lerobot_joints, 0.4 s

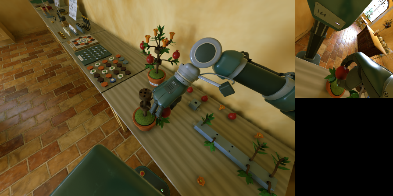R joints 92 18 -81 107 127 -80 -66, 320 103 1162, 2 4 -100, -90 44 0, 41, tips 15 15 124, 24 70 125, 6 71 125, -10 43 56, -22 42 51. Torso joints 797. Base. Camera 115 41 1510, 50 34 -79, 56 -83 0
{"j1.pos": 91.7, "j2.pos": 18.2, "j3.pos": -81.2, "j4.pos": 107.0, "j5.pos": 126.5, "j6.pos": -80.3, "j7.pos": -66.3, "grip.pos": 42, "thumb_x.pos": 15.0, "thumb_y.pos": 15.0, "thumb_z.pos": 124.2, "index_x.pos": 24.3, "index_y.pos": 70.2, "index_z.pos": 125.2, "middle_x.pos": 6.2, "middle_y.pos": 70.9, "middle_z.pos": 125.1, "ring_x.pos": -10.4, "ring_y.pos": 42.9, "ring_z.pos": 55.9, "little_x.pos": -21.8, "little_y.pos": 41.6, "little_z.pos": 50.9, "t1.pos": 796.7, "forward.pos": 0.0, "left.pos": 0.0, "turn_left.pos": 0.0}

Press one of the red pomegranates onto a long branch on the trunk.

{"j1.pos": 91.0, "j2.pos": 18.3, "j3.pos": -81.6, "j4.pos": 107.4, "j5.pos": 125.9, "j6.pos": -79.8, "j7.pos": -66.3, "grip.pos": 27, "thumb_x.pos": 16.8, "thumb_y.pos": 36.0, "thumb_z.pos": 120.2, "index_x.pos": 22.8, "index_y.pos": 58.7, "index_z.pos": 122.4, "middle_x.pos": 6.4, "middle_y.pos": 60.5, "middle_z.pos": 122.0, "ring_x.pos": -10.6, "ring_y.pos": 43.2, "ring_z.pos": 55.6, "little_x.pos": -21.2, "little_y.pos": 40.7, "little_z.pos": 51.7, "t1.pos": 796.7, "forward.pos": 0.0, "left.pos": 0.0, "turn_left.pos": 0.0}
